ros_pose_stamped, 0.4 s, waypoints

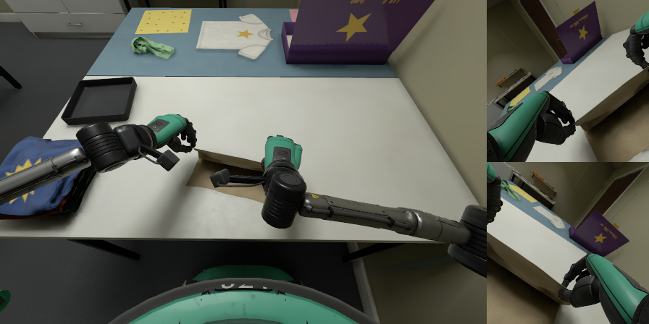R 399 -67 866, 32 -3 -95, 93 -18 32, 13, tips 16 33 126, 20 45 119, 4 77 126, -13 76 122, -27 78 109. L 446 140 870, 20 -17 -96, -90 35 -25, 2, tips 16 -40 124, 21 -52 124, 4 -62 125, -13 -63 122, -27 -65 109. Base. Head 0 51. Camera 121 0 1298, 54 0 -84, 0 -100 0
right_pose: {position: {x: 0.3986, y: -0.0668, z: 0.8660}, orientation: {x: 0.759, y: 0.630, z: 0.116, w: 0.116}}
right_gripper: {position: 0.0131}
right_thumb: {thumb_x: 0.0163, thumb_y: 0.0330, thumb_z: 0.1260}
right_index: {index_x: 0.0205, index_y: 0.0455, index_z: 0.1185}
right_middle: {middle_x: 0.0039, middle_y: 0.0768, middle_z: 0.1262}
right_ring: {ring_x: -0.0127, ring_y: 0.0756, ring_z: 0.1220}
right_little: {little_x: -0.0272, little_y: 0.0778, little_z: 0.1094}
left_pose: {position: {x: 0.4464, y: 0.1403, z: 0.8696}, orientation: {x: -0.555, y: 0.821, z: -0.129, w: 0.034}}
left_gripper: {position: 0.0024}
left_thumb: {thumb_x: 0.0161, thumb_y: -0.0398, thumb_z: 0.1240}
left_index: {index_x: 0.0214, index_y: -0.0520, index_z: 0.1235}
left_middle: {middle_x: 0.0041, middle_y: -0.0623, middle_z: 0.1254}
left_ring: {ring_x: -0.0126, ring_y: -0.0629, ring_z: 0.1216}
left_little: {little_x: -0.0275, little_y: -0.0649, little_z: 0.1092}
base: {forward: 0.0000, left: 0.0000, turn_left: 0.000}
head: {pan: 0.001, tilt: 0.892}

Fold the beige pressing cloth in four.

right_pose: {position: {x: 0.3846, y: -0.0634, z: 0.8537}, orientation: {x: 0.754, y: 0.627, z: 0.135, w: 0.143}}
right_gripper: {position: 0.0000}
right_thumb: {thumb_x: 0.0170, thumb_y: 0.0389, thumb_z: 0.1249}
right_index: {index_x: 0.0201, index_y: 0.0419, index_z: 0.1168}
right_middle: {middle_x: 0.0031, middle_y: 0.0773, middle_z: 0.1262}
right_ring: {ring_x: -0.0127, ring_y: 0.0748, ring_z: 0.1220}
right_little: {little_x: -0.0272, little_y: 0.0779, little_z: 0.1094}
left_pose: {position: {x: 0.4324, y: 0.1444, z: 0.8556}, orientation: {x: -0.553, y: 0.819, z: -0.147, w: 0.045}}
left_gripper: {position: 0.0000}
left_thumb: {thumb_x: 0.0162, thumb_y: -0.0449, thumb_z: 0.1226}
left_index: {index_x: 0.0209, index_y: -0.0475, index_z: 0.1216}
left_middle: {middle_x: 0.0038, middle_y: -0.0622, middle_z: 0.1255}
left_ring: {ring_x: -0.0127, ring_y: -0.0632, ring_z: 0.1216}
left_little: {little_x: -0.0274, little_y: -0.0652, little_z: 0.1092}
base: {forward: 0.0001, left: -0.0002, turn_left: 0.000}
head: {pan: 0.001, tilt: 0.891}
